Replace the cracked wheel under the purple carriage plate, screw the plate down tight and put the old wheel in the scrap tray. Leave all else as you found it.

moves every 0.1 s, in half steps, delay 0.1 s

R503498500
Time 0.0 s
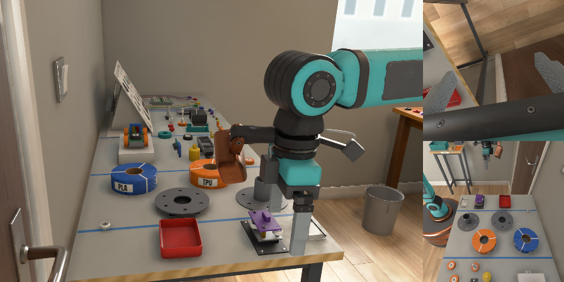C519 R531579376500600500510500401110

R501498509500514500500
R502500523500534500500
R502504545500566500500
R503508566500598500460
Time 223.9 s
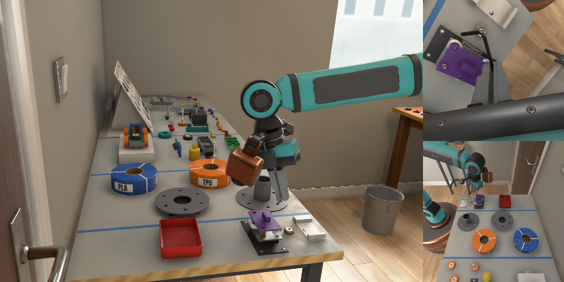C519 R542597437533592481581462455003

R407504500453554445500
R415516504450554450500
R431522510453548458500
R449524512458540466500
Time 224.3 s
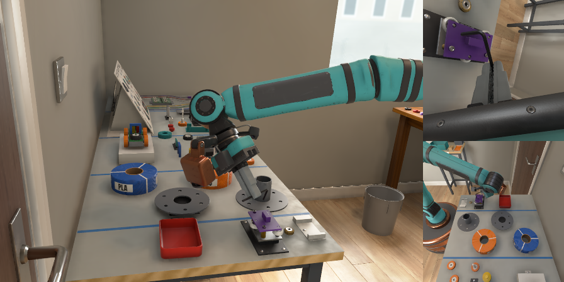C519 R528596436548574452553432448003

R471518511471528479500
hold
hold
hold
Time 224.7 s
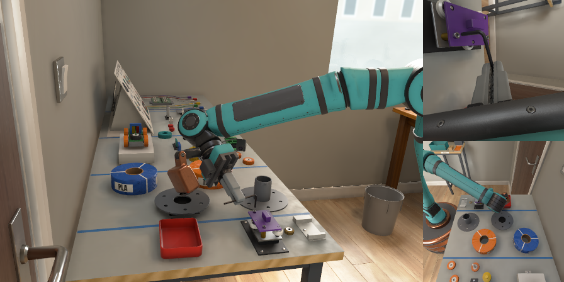C519 R520601438546551427527414457003

hold
R500502497502500499500
R502506496
R502510496
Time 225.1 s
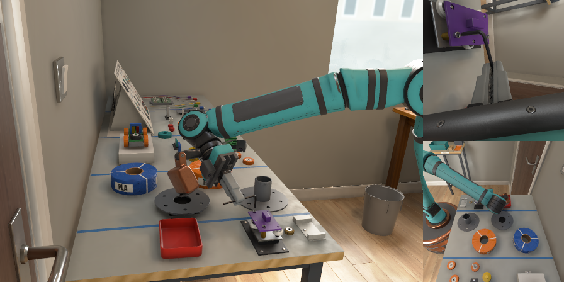C519 R519601438545550426527414457003

R502512496
R502510499
R502508499
R502504499500502500500
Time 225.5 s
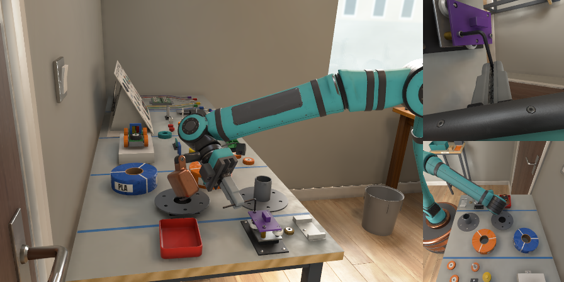C519 R519603438546550427526414457003

R500502500500504500500
R498500501500508500500
R498498504501512502500
R500498503501512502500
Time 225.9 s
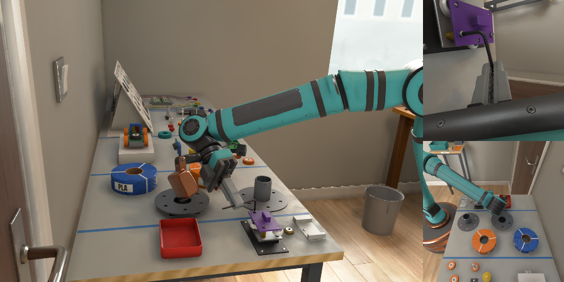C519 R519604438544550425525413457003

R500498503501510502500
hold
hold
hold
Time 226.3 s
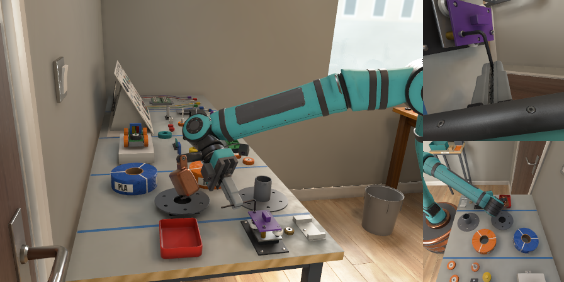C519 R519604439540550423523414455003

R500498503500510503500
R497498507500520503500
R495498511500534503500
R494500516500544500500
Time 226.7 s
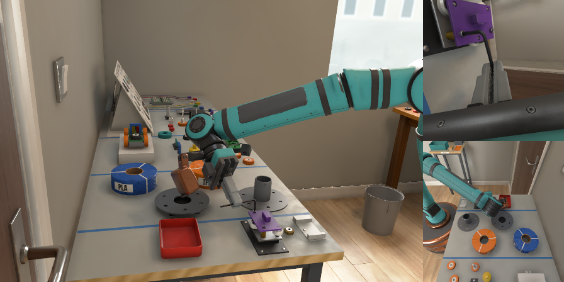C519 R518604440534550421520414454003

R494500519502550499500
R493500522502554499500
R496500522503554500500
R499498526503554500500
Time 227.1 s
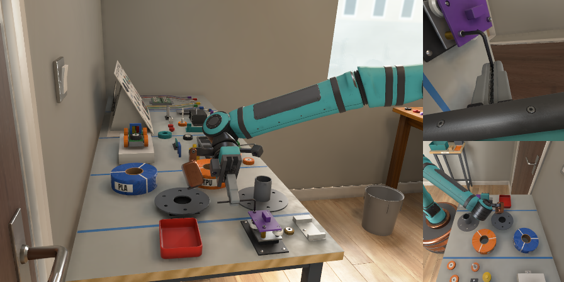C519 R517604442511550414506413451003

R500498524502554499500
R503498525502554499500
R506498525502554499500
R509498526502556499500
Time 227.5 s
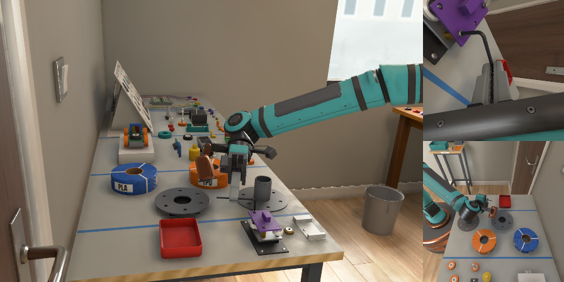C519 R516604446484550415492413451003

R511498526502556499500
R513498525502554496500
R512498521502546496500
R513498518502536496500
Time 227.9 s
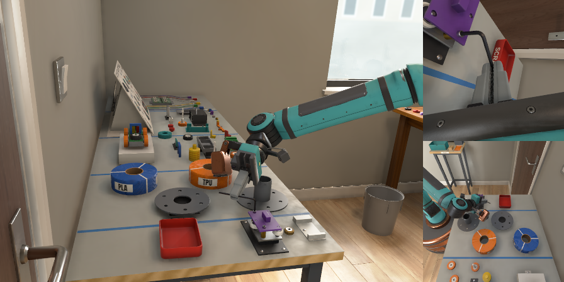C519 R517604450461549422479413455003

R511498512500522497500
hold
hold
hold
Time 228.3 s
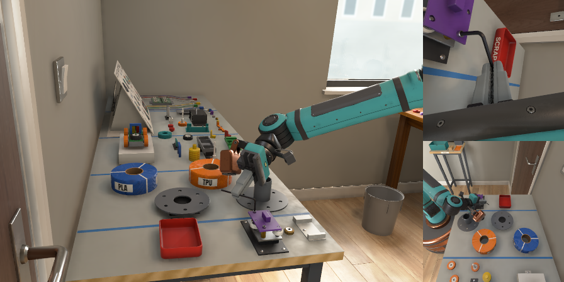C519 R518604452449550430472413459003

hold
R505498497500488497500
R503498493500478497500
R502500489500470497500
R501498487499468498500
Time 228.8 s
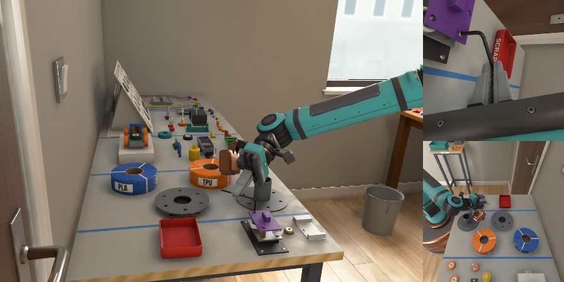C519 R518604451452550428473414457004

R500490490500476500500
R500484490500484500500
R503476483500484500500
R504472468500476500500
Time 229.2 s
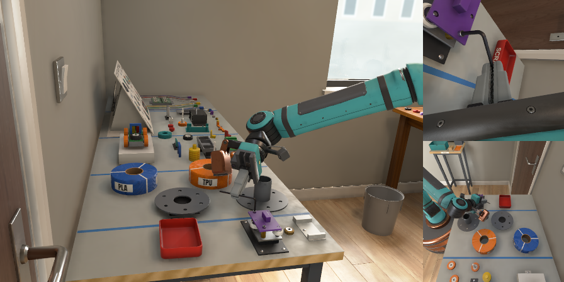C519 R517603450463551422479414454003

R507472441500460500500
R511478419500444500500
R515486401498436501500
R519498398498434501500
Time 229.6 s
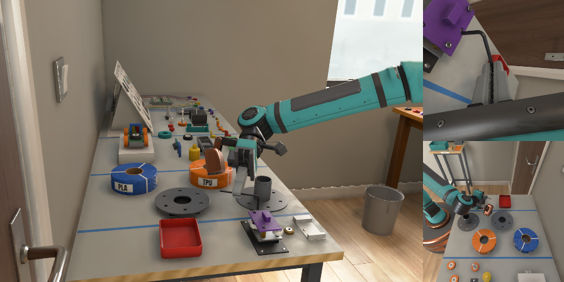C519 R518599442478551417488414451003

R519508413498442501500
R517512434498452501500
R511512460498470501500
hold
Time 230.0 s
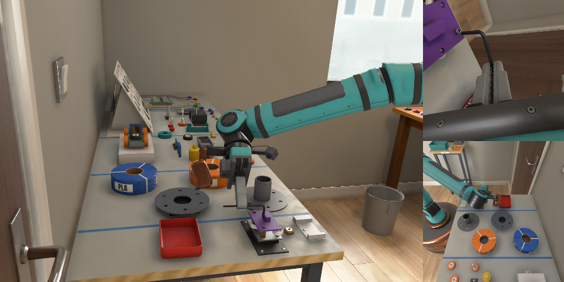C519 R520600428506551414505414450003

hold
hold
R503498498
hold
hold
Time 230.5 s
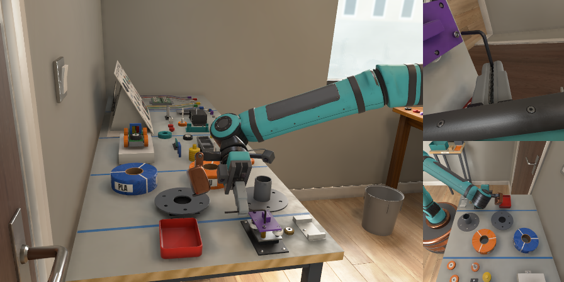C519 R521601426512550414509413451003

R502500499506502501500
R501504502508504501500
R501508502
R503510500504502502500
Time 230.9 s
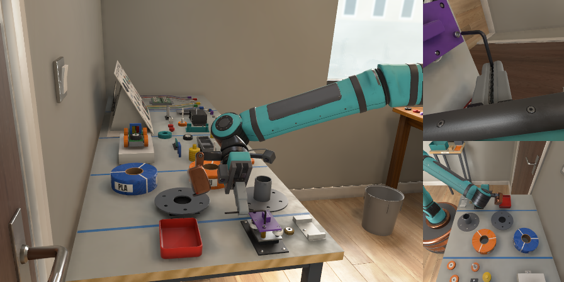C519 R521601426510552415508415448003

R502510499
R502508499
R500504500501502502500
R501502502501506502500
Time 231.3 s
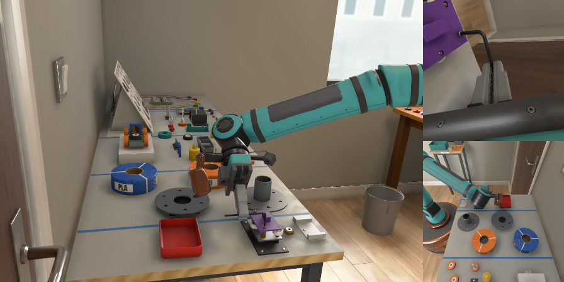C519 R521603426510553416508415448003

R501502504501508502500
R501502504501512502500
R501502504501512502500
R501502502501510502500
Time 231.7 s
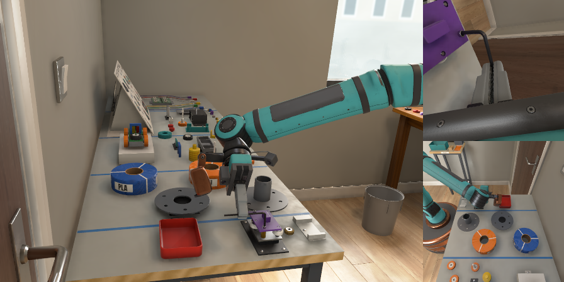C519 R520603427506553415505415447004

hold
R503502500
hold
hold
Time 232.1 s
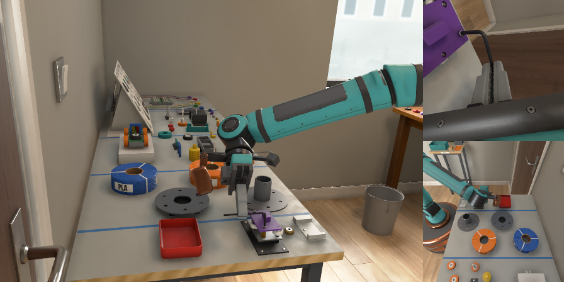C519 R520603427503553415503415447004

R502498499
R503494498
R504492495502492506500
R505490489500484507500
